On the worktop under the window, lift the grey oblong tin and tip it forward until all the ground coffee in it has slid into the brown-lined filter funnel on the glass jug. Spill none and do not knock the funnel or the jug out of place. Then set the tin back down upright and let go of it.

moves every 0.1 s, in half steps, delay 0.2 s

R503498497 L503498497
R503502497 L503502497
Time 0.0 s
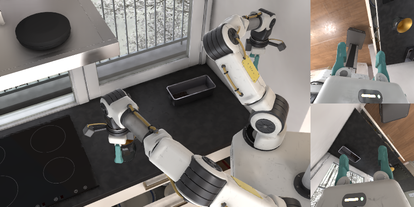C547 R595741524500600500488500401072e548668464 L473730415500600500512500599072e523675353

R503510497e500512500 L503510497e499514501
R503524497e500526500 L503524497e499528501
R500536497e499540499 L501536499e499540501
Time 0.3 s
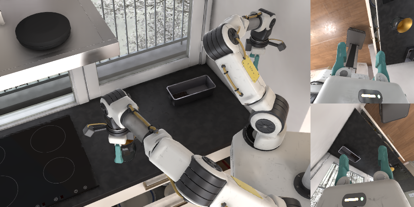C547 R595741524500600500488500401072e548669464 L473730415500600500512500599072e523676353

R500548497e499546501 L501548499e499546501
R501554499e499548504 L500554497e497548500
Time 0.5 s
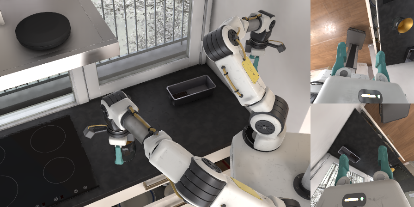C547 R595744524500600500488500401072e548673464 L473733415500600500512500599072e523680353

R503550497e500548503 L503550497e499546499
R503544497e500546500 L503544497e500546500
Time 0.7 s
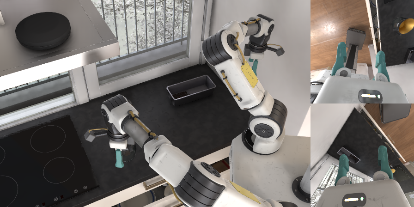C547 R595749524500600500488500401072e548677465 L473739415500600500512500599072e523684353

R503542497e499546499 L504542496e500546500
R503544497e500548500 L503544497e500548500
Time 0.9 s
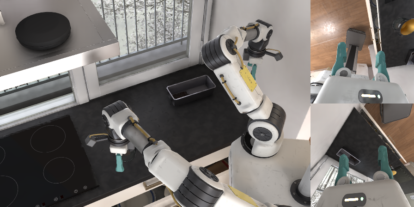C547 R595754524500600500488500401072e548682465 L473744415500600500512500599072e523689353

R503544497e500548500 L503544497e500548500
R501544499e500548500 L501544499e499548501
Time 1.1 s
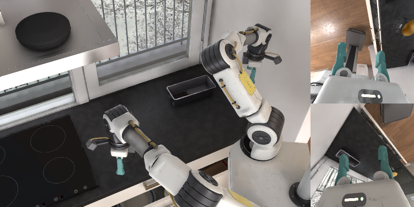C547 R595759524500600500488500401072e548686465 L473748415500600500512500599072e523693353

R501544499e500546500 L503544497e500546500
R501544499e500546500 L503544497e500546500
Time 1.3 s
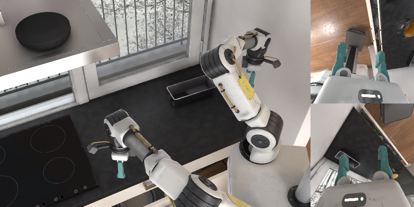C547 R595763524500600500488500401072e548691465 L473753415500600500512500599072e523698353

R503542497e499546499 L503542497e500546500
R503542497e499546499 L501542496e500546500
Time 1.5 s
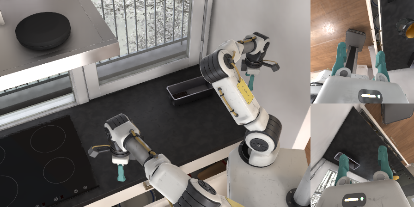C547 R595768524500600500488500401072e548695465 L473757415500600500512500599072e523702353

R501542496e499546499 L500544497e499546501
R501542496e500546500 L501544499e499546501
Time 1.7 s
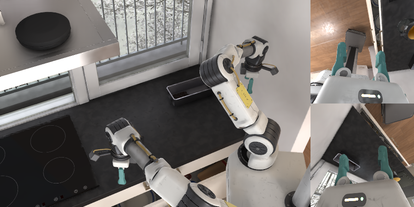C547 R595772524500600500488500401072e548700465 L473762415500600500512500599072e523707353

R501540499e500544500 L501540499e501544501
R501534499e501542499 L503534497e501542501
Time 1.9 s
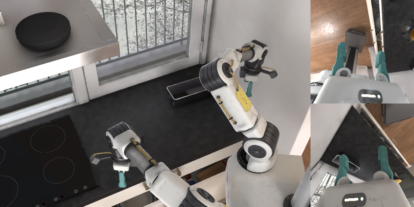C547 R595777524500600500488500401072e548704465 L473766415500600500512500599072e523711353

R501524499e501536496 L503524497e501536501
hold
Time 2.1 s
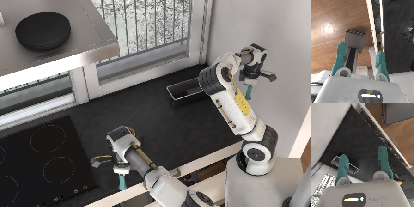C547 R595781524500600500488500401072e548708465 L473770415500600500512500599072e523715353

hold
hold
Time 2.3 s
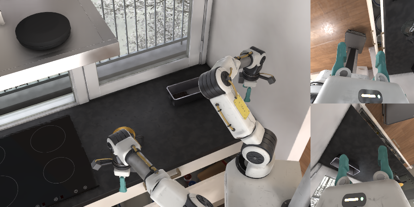C547 R595783524500600500489500401072e548711464 L473773415500600500512500599072e523718353

hold
R503500497
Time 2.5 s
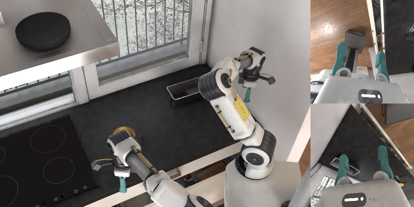C547 R595783524500600500488500401072e548711464 L473772415500600500512500599072e523718353

hold
R496504504502498504468
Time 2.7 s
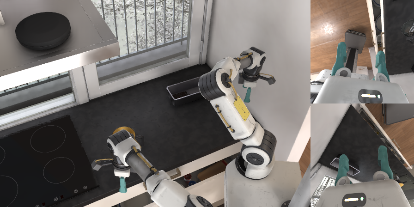C547 R595783524500600500488500401072e548711464 L473772415500600500512500599072e523718353

R485512516503494511500
R468524536505490518500
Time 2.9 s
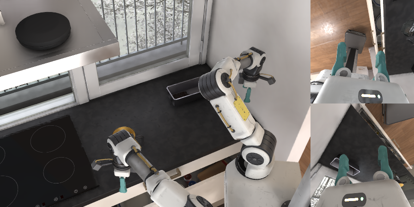C547 R595783524500600500488500401072e549711464 L473773415500600500512500599072e523718353

R452534556506486525500
R439542572508484530500
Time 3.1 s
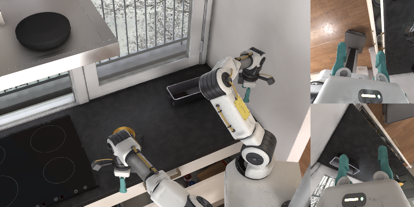C547 R593785526496600501491501400072e550711467 L473773415500600500512500599072e523718353

R432544579508484532500
R431544581508484532500
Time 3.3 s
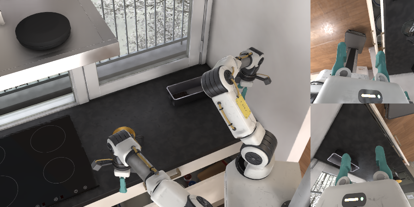C547 R588789533487599502496502400041e553712472 L473772415500600500512500599072e523718353

R432544579509484531500
R432544579509484531500
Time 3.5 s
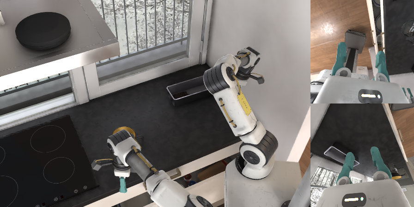C547 R581793541476597503501503400040e555716478 L473773415500600500512500599072e523718353

R432546579509484531500
R434548578509486531500
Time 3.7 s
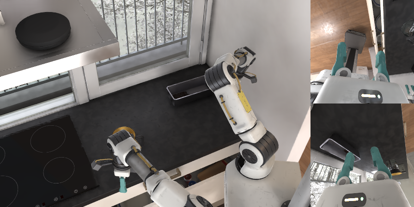C547 R574798549467594504506506400040e557721484 L473773415500600500512500599072e523718353

R432552577509484534500
R437552569509484534500
